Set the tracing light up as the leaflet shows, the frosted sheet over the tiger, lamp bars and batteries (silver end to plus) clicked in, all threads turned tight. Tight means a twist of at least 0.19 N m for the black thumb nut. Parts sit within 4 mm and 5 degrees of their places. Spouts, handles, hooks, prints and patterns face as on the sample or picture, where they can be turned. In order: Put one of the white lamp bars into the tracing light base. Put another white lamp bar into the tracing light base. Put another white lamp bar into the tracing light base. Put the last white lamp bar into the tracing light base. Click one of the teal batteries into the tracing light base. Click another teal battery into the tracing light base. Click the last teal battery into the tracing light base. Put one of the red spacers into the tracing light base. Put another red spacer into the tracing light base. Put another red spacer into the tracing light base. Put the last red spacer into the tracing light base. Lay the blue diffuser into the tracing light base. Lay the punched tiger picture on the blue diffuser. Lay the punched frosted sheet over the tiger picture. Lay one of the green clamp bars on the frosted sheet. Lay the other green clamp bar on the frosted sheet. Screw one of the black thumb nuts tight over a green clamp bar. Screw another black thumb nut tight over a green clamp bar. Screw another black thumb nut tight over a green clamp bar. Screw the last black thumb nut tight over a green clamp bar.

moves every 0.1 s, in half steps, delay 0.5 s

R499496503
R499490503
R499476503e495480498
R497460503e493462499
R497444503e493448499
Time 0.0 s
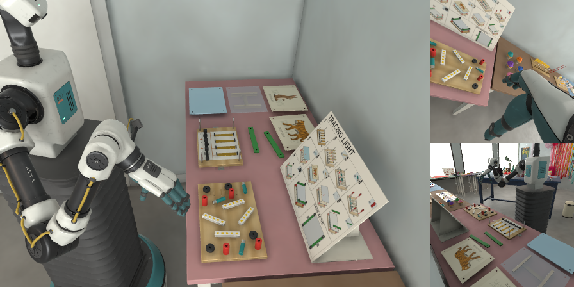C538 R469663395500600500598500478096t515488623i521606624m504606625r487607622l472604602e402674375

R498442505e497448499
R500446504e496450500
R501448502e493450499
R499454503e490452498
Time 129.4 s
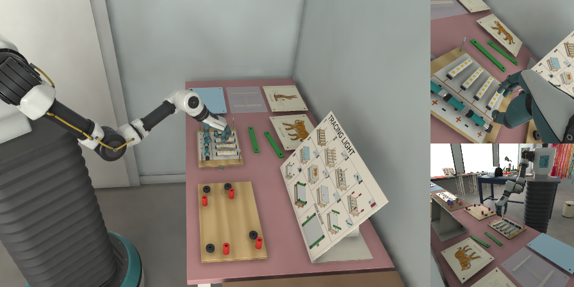C538 R504703507500600500597500524035t515522624i524572625m506573625r490540566l478539560e415673457

R523492389500480500500
R521492394500480500500i501507502
R520498397500482500500
R517512415500484500500
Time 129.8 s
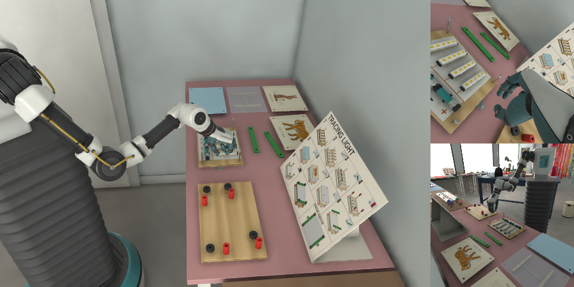C538 R509702485500600500593500537015t516535621i523565624m506566623r490540565l479539559e420670432

R513530436502488499500
R507540465
R502540484500498500500
R497524499
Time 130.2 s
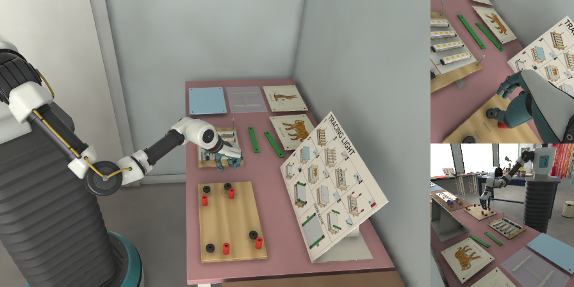C538 R514701464500600499587500550030t515525624i524570625m506569625r490540566l479539559e425657408

hold
R498498501
hold
hold
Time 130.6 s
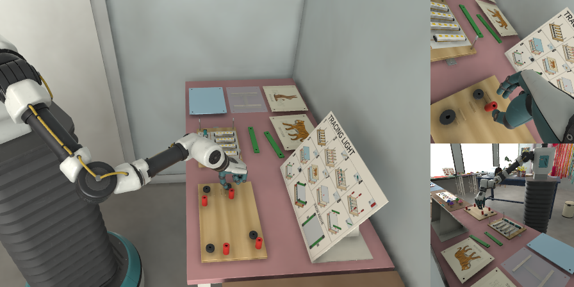C538 R517707452500600500583499556031t515524624i524570626m506570625r490540566l479539559e424654403

R501502502
R502508504501498502500
R502518504
R499524503
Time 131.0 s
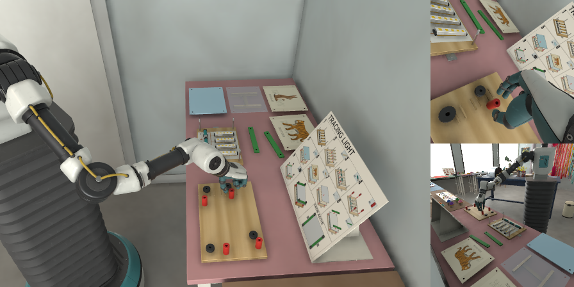C538 R516710452500600500583500556031t515524624i524570626m506570625r490540566l479539559e424655404

R499520503
R496512502
R498502501
hold
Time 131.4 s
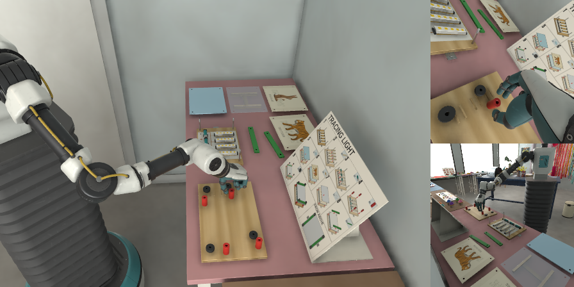C538 R517711452500600500582500557031t515524624i524570626m506570625r490540566l479539559e424656406

hold
hold
Rt500504500i500494500m500496500
hold
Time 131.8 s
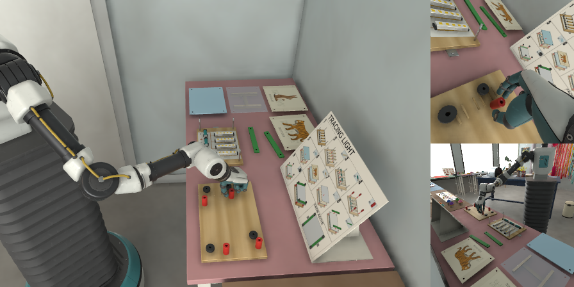C538 R517715453499600501582500557031t515524624i524570626m506570625r490540566l479539559e424658408

Rt500504500i500494500m500495500
Rt500503500i500494499m500495500
Rt500503500i500494499m500495500
Rt500503500i500495500m500495500
Rt500504500i500496500m500495500
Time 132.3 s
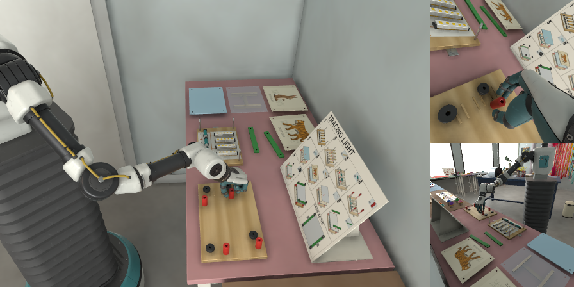C538 R517715452499600500582500557025t515526624i524566626m506567625r490540566l479539559e424658408

Rt500501500i500498500m500495500
Rt500499500i500501500m500495500
Rt500504499i499498499m500499499
Rt501511497i499495498m500498498r500500498l500500498
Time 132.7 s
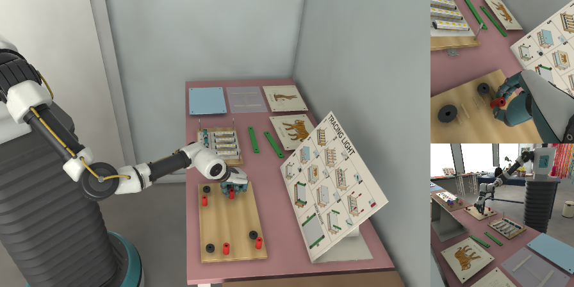C538 R517715452499600500582500557016t515529624i524559625m506561625r490540566l479539559e424658408

Rt501510498i499496499m500499499r500500497
Rt501510498i499495499m500497499l501500497
Rt501509498m500496498r500500497
Rt501510498i499493498m499495498r500500497l501501498
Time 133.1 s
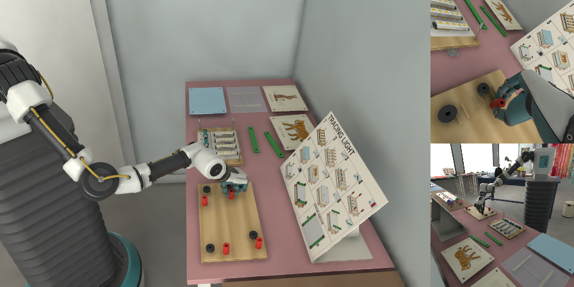C538 R517715452499600500582500557014t515529624i524559625m506557626r490540566l479539559e424658408

Rl500500498
Rt501511497r500500497l500500498
Rl500500498
R497488503i498493498r500500497l500501498
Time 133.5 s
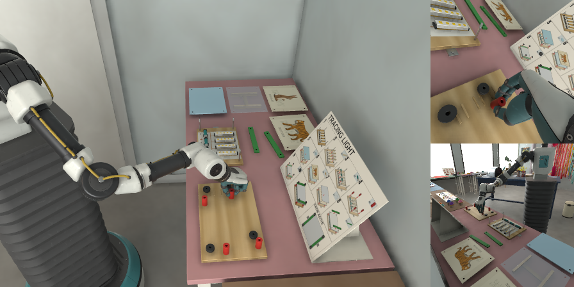C538 R517715452499600500582500557012t515531624i524558626m507558625r490540563l479539557e424658408

R495472504t502511497m500495498l500501498
R492458516t502512497r499501498l500501498
R487456538i498492497
R479462565t502512496l500501499
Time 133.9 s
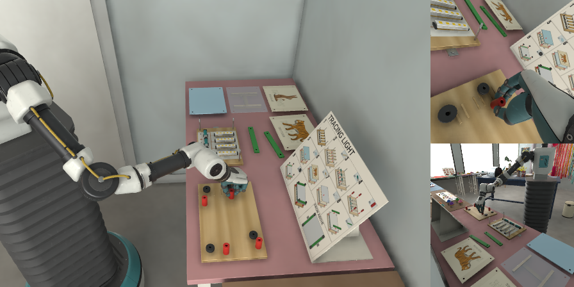C538 R517715452499600500582500557011t515532624i524558625m506557625r491540560l479540554e424658408

R471472588r500501499
R466480601t502513496
R463482610r500502499
R463484610i498491497
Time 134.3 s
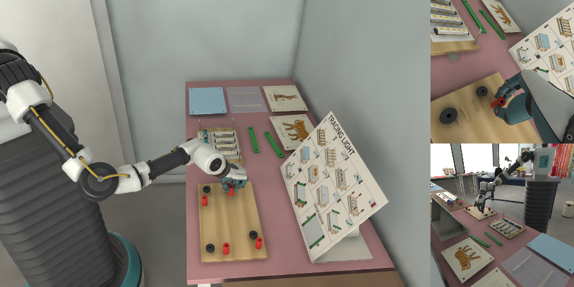C538 R516710454499600500582500557011t515532624i524558626m506557625r490541557l479541552e424656406

R463484610t502514496
R463484610
R463484610
R463484608
